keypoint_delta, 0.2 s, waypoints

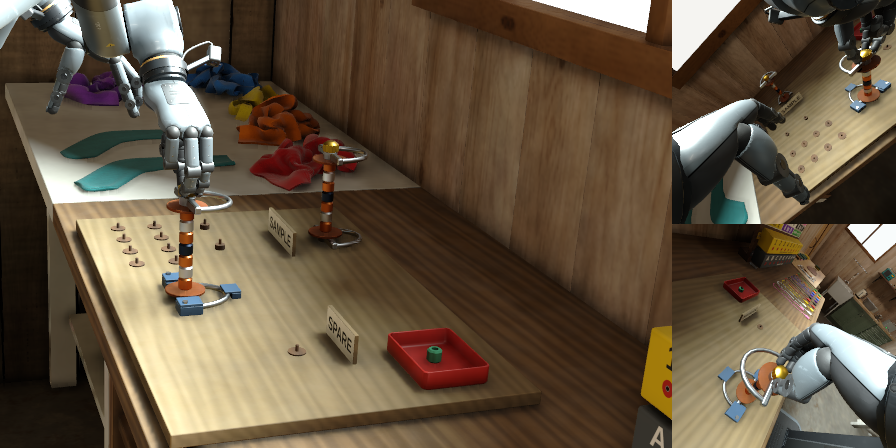R -172 439 1458, -1 100 0, 46 0 -89, 20, tips 17 29 123, 25 66 125, 6 65 124, -14 43 56. L -340 390 1656, -1 100 0, -97 -1 -23, 96, tips 17 13 122, 29 -106 123, 6 -107 125, -18 -107 121. Base. Camera 630, 2 32 95, 100 -7 0

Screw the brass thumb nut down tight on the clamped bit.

R499496500478500487520501512t500498500i500503500m500504500r500500500 L500500500 B500500500
